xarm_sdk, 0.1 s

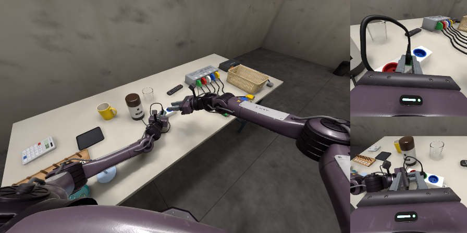R 610 141 176, 11 90 -42, 98 -18 -12, 36. L 662 218 54, 96 7 -28, 7 -100 1, 17. Camera 133 18 633, 66 14 -74, 21 -98 0
right.set_servo_cartesian([609.6, 140.9, 175.9, -164.2, -64.3, 65.4])
right.set_gripper_position(279)
left.set_servo_cartesian([661.5, 218.2, 53.7, 178.9, -73.9, 5.1])
left.set_gripper_position(130)

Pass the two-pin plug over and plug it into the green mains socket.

right.set_servo_cartesian([610.0, 141.0, 175.6, -164.2, -64.3, 65.3])
left.set_servo_cartesian([663.7, 219.1, 57.5, 179.0, -73.6, 4.9])
left.set_gripper_position(215)
